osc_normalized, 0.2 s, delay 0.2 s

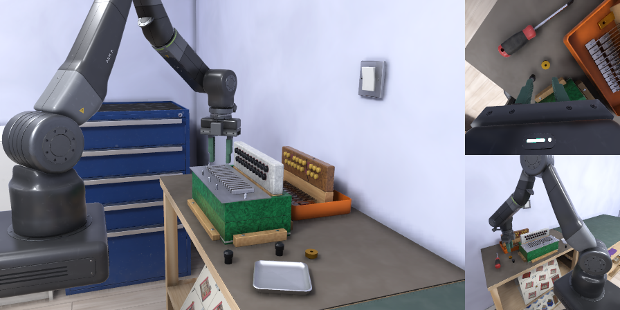R 511 240 95, -1 -1 -100, 81 -58 0, 39. Base. Camera 161 -893 387, 32 92 -23, 95 -32 1

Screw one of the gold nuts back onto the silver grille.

[0.013, 0.006, -0.038, 0.001, -0.002, 0.011, 0.29, 0.000, 0.000, 0.000]
